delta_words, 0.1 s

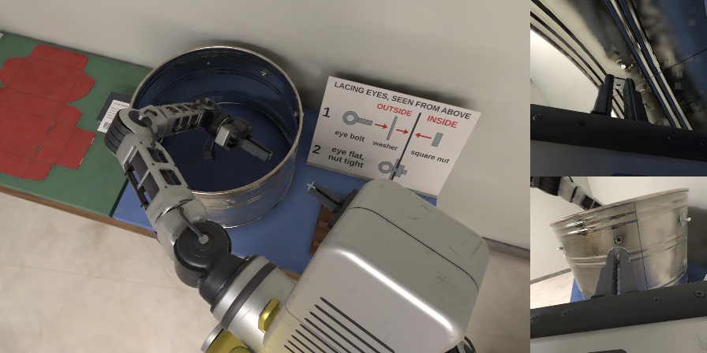R 132 923 376, -81 -14 57, 58 0 81, 6. L 9 903 464, 81 0 -58, 42 70 58, 15. Base. Camera 1117, 1 91 41, 100 -1 0

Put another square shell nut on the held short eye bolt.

R right 0 tipaway 0 close 6 L down 10 near 1 tipaway 0 close 15 B500500500
